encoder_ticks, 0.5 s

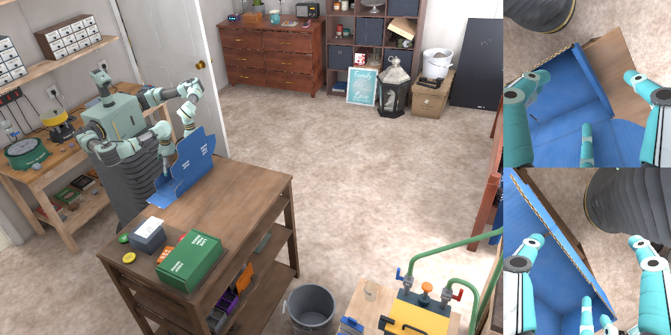R joints 99 21 -92 99 -107 111 103, 435 -52 923, -21 1 -98, -45 89 11, 136, tips 0 -75 149, 62 38 150, -71 40 146. L joints 105 21 -99 89 -111 107 121, 527 86 940, 0 3 -100, 2 100 3, 115, tips 0 65 147, 57 -32 147, -57 -33 146. Torso joints 278. Base. Camera 1804 -1106 2053, -49 63 -60, 84 53 -13
3170,2289,997,3170,835,3315,3224,136,0,-75,149,62,38,150,-71,40,146,3239,2289,922,3056,785,3264,3425,115,0,65,147,57,-32,147,-57,-33,146,278,0,0,2048

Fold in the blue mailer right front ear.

3174,2539,1037,3287,781,3289,3455,136,0,-75,149,62,37,150,-71,40,146,3226,2203,932,3003,784,3262,3454,115,0,65,147,56,-32,146,-57,-33,146,278,0,0,2048
